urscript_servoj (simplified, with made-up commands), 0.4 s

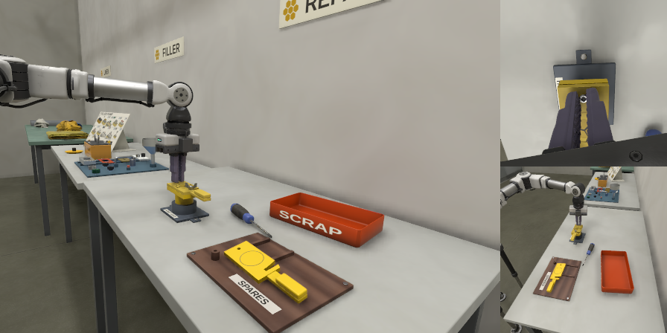R joints -72 97 92 99 83 88 -114, 717 203 92, -2 1 -100, 100 -4 -2, 8. Torso joints 625. Base. Camera 237 -450 285, 76 62 -19, 64 -77 4
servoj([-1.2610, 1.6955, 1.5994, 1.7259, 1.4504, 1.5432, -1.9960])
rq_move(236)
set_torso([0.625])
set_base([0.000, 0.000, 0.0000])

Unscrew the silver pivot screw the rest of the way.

servoj([-1.2608, 1.7394, 1.6320, 1.7263, 1.4103, 1.5019, -2.8584])
rq_move(255)
set_base([0.000, 0.000, 0.0001])
